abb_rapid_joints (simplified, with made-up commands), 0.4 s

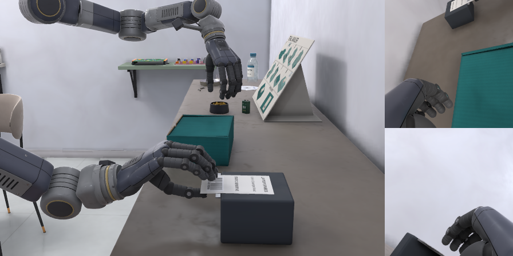R joints 65 60 -127 79 -86 -57 153, 595 -275 78, 91 9 -41, 41 5 91, 26, tips 15 26 124, 21 67 125, 4 67 125, -13 68 121, -27 70 109. L joints 48 78 -78 74 93 -70 -31, 559 203 146, -7 6 -100, -59 80 9, 60, tips 15 -10 124, 21 -84 125, 4 -85 125, -13 -85 122, -28 -87 110. Torso joints 625. Base. Camera 691 -909 342, -17 95 -26, 98 18 -1
T_ROB_R: MoveAbsJ [64.9,59.9,-127.5,78.5,-86.0,-57.0,152.8], v10, fine, tool0;
T_ROB_R: g_MoveTo 26.1;
T_ROB_R: Set_thumb [14.9,26.3,124.0];
T_ROB_R: Set_index [21.0,67.4,125.1];
T_ROB_R: Set_middle [3.8,67.2,125.2];
T_ROB_R: Set_ring [-12.7,68.2,121.5];
T_ROB_R: Set_little [-27.1,69.7,109.3];
T_ROB_L: MoveAbsJ [47.8,77.9,-78.2,73.9,92.6,-70.5,-31.0], v10, fine, tool0;
T_ROB_L: g_MoveTo 59.8;
T_ROB_L: Set_thumb [15.1,-9.6,124.2];
T_ROB_L: Set_index [21.3,-84.0,125.4];
T_ROB_L: Set_middle [4.1,-84.7,125.5];
T_ROB_L: Set_ring [-12.6,-85.2,121.8];
T_ROB_L: Set_little [-27.7,-86.8,109.6];
Set_torso [625.0];
Set_base [0.0,0.0,0.0];

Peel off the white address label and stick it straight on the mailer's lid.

T_ROB_R: MoveAbsJ [65.0,60.0,-127.5,78.7,-85.9,-57.0,152.8], v10, fine, tool0;
T_ROB_R: g_MoveTo 18.2;
T_ROB_R: Set_thumb [14.9,30.3,124.0];
T_ROB_R: Set_index [21.0,63.4,125.1];
T_ROB_R: Set_middle [3.8,62.2,125.2];
T_ROB_R: Set_ring [-12.7,63.2,121.5];
T_ROB_R: Set_little [-27.1,64.7,109.3];
T_ROB_L: MoveAbsJ [47.7,77.9,-78.2,73.8,92.6,-70.5,-31.0], v10, fine, tool0;
T_ROB_L: g_MoveTo 59.5;
T_ROB_L: Set_thumb [14.9,-9.5,124.1];
T_ROB_L: Set_index [21.2,-83.6,125.3];
T_ROB_L: Set_middle [4.2,-84.8,125.5];
T_ROB_L: Set_ring [-12.6,-85.0,121.8];
T_ROB_L: Set_little [-27.4,-87.3,109.2];
